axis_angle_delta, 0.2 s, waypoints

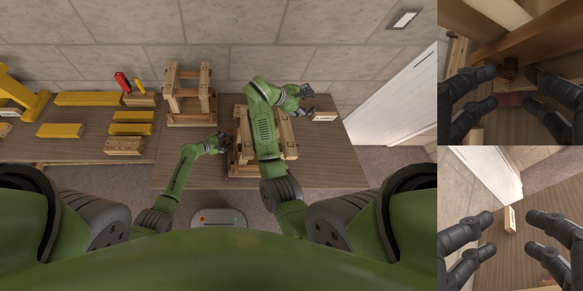R 514 -339 351, 22 -88 -43, -87 3 -50, 30, tips 18 -23 147, 18 23 146, -18 23 147, -18 -23 146. L 510 -40 63, 53 -65 -54, -71 1 -71, 26, tips 18 21 147, 18 -21 147, -18 -21 146, -18 21 146. Base. Head 0 63. Camera 97 -1 817, 45 0 -89, 0 -100 0

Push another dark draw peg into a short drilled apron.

right position: -0.1 0.0 0.0; rotation: 0.85 -0.33 -0.41 0.4; gripper: 3.1; thumb: 0.0 0.0 0.1; index: 0.0 0.0 0.0; middle: 0.0 0.0 0.0; ring: 0.0 0.1 0.0
left position: -0.2 4.0 1.9; rotation: -0.52 -0.25 0.82 0.8; gripper: 2.7; thumb: 0.1 0.1 0.0; index: 0.0 -0.1 0.1; middle: 0.0 -0.1 0.1; ring: 0.0 0.1 0.0
base: 0.0 0.0 0.0
